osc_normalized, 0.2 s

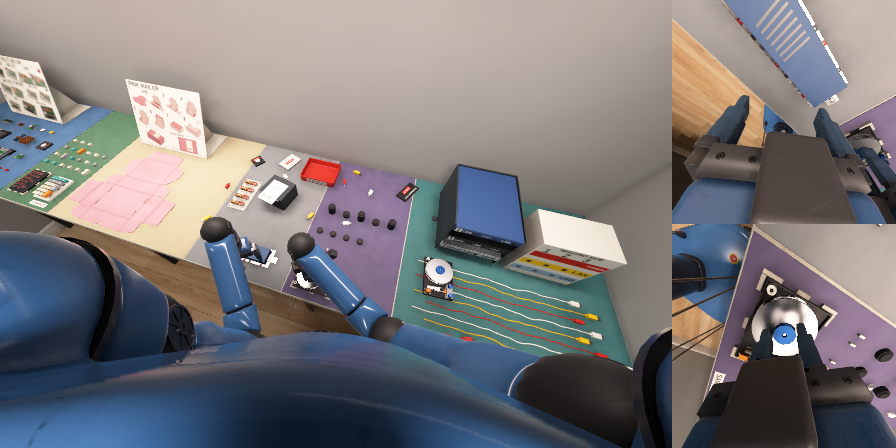R 357 142 41, 0 -1 -100, 87 49 0, 36. L 356 372 72, 0 0 -100, 48 -88 0, 94. Base. Camera 98 10 821, 52 7 -85, 14 -99 0

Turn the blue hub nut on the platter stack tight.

[0.000, 0.001, 0.002, 0.000, 0.001, 0.687, 0.24, 0.000, 0.000, 0.000, 0.000, 0.000, 0.000, -1.00, 0.000, 0.000, 0.000]
